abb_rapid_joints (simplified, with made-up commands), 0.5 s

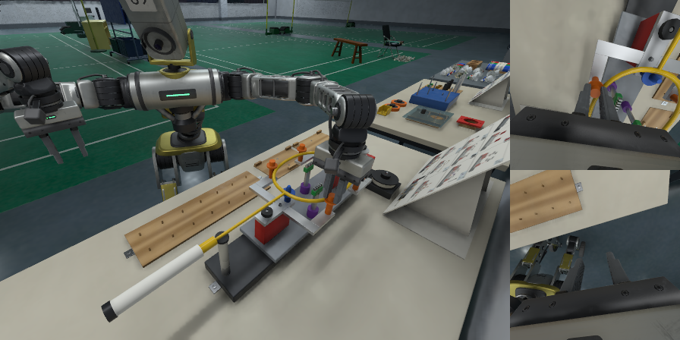R joints 109 68 -80 122 -68 109 34, 330 -269 248, 0 0 -100, 43 -90 0, 42. L joints 100 38 -91 53 -87 98 -47, 575 335 189, 1 1 -100, -88 -47 -1, 17. Torso joints 336. Base. Camera 924 45 559, -78 22 -58, 26 97 1
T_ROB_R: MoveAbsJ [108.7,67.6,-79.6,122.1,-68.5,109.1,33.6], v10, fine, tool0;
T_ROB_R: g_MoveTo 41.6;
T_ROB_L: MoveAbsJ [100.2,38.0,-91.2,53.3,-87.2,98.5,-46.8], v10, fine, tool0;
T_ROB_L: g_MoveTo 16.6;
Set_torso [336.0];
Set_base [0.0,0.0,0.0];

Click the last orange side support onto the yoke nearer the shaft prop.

T_ROB_R: MoveAbsJ [108.7,67.6,-79.7,122.2,-68.5,109.0,33.6], v10, fine, tool0;
T_ROB_L: MoveAbsJ [100.2,37.9,-91.2,53.1,-87.2,98.5,-46.8], v10, fine, tool0;
T_ROB_L: g_MoveTo 41.6;
Set_base [0.1,0.0,0.0];
